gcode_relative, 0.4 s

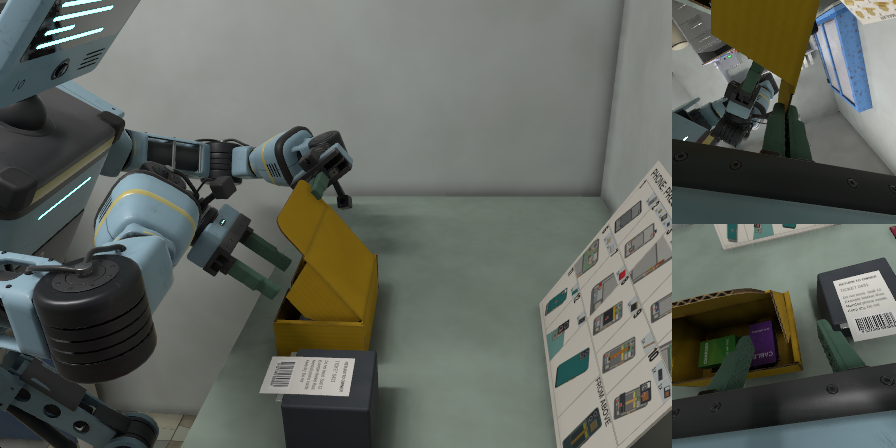R 505 -71 152, 78 -4 -62, -6 -100 -1, 70. L 546 120 202, -5 -100 -3, 79 -6 61, 2. Base. Camera 670 -846 577, -9 91 -41, 100 7 -6

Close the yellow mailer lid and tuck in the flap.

T1 G91 G1 X-24.9 Y-17.5 Z23.2 A-4.7 B6.4 C11.6 S70.5
T2 G91 G1 X0.0 Y0.0 Z0.0 A0.0 B0.0 C0.0 S0.0
